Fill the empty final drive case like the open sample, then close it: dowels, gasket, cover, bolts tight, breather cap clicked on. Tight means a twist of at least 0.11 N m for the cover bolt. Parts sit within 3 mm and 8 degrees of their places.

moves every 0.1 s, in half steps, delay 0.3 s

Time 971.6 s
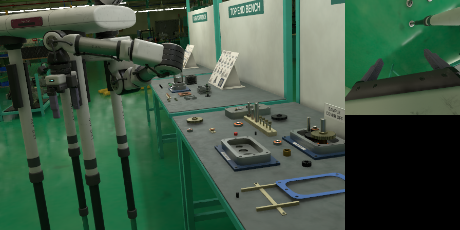C514 R407562537500600500525500597110e494526543

hold
hold
B496502500
B487505500
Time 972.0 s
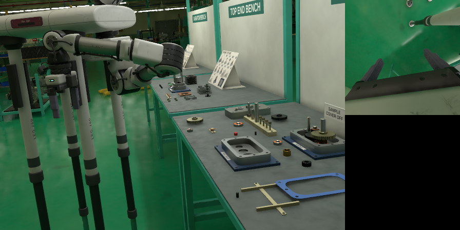C514 R407562537500600500525500597110e494526543

B479507500
B480507500
hold
hold
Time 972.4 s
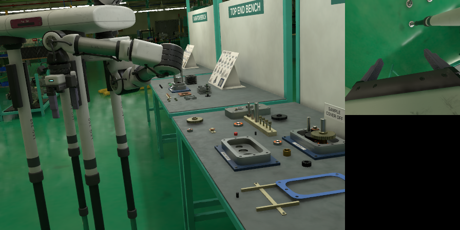C514 R404562539500600500525500597110e490526546

hold
hold
hold
hold
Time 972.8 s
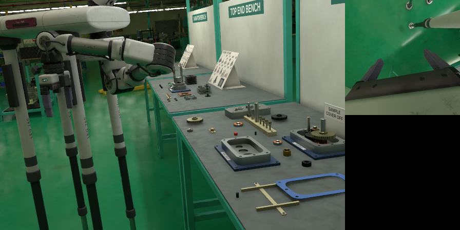C514 R400562542500600500525500597110e487526547

hold
hold
hold
B502499500
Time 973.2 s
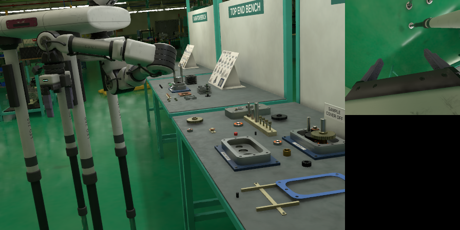C514 R400562542500600500525500597110e488526547

B510497500
B519494500
B521493500
B514495500
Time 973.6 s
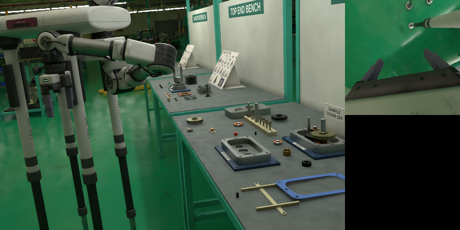C514 R401562541500600500525500597110e488526547

hold
hold
hold
hold
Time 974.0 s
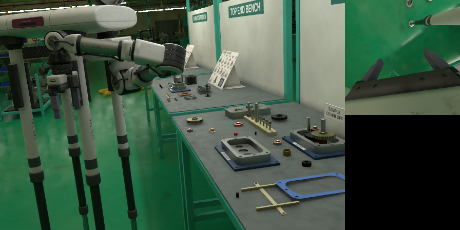C514 R407562537500600500525500597110e494526542

hold
hold
hold
B494502500
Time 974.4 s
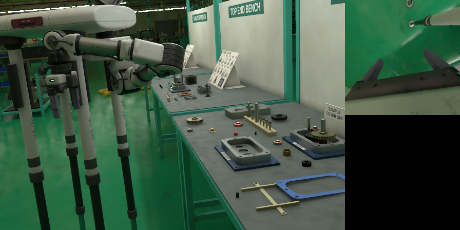C514 R407562537500600500525500597110e494526543

B483505500
B475507500
B478506500
hold
